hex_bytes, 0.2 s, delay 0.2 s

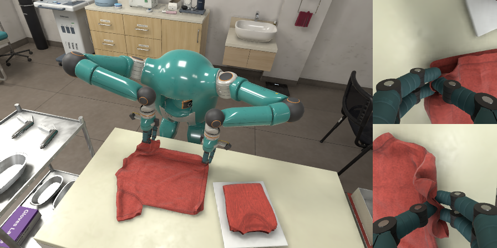R -126 695 698, -1 100 0, 28 0 96, 0, tips 0 -4 142, 12 8 145, -12 7 144. L 129 731 628, -1 100 0, -41 0 -91, 0, tips 0 5 141, 12 -1 143, -12 -6 144. Base. Camera 1545, 3 64 76, 100 -5 0

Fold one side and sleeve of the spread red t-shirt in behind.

8037277F7816802740FFF80080080080080080080080080080E8667F88007FE6B5FFF800800800800800800800800800800800800
